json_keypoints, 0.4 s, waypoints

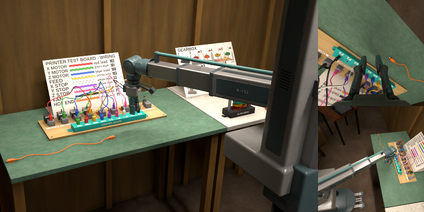R 737 273 923, 7 -6 -100, -66 75 -10, 24. Base. Camera -798 1046 1691, 79 -47 -40, -49 -87 4
{"arm": {"points": [728.5, 280.1, 1042.9, 751.8, 256.0, 925.6, 722.7, 289.1, 921.4]}, "base": [0.0, 0.0, 0.000]}

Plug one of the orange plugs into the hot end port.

{"arm": {"points": [747.8, 379.6, 1008.9, 753.3, 319.8, 902.7, 713.6, 339.0, 899.0]}, "base": [-0.1, 0.0, 0.000]}
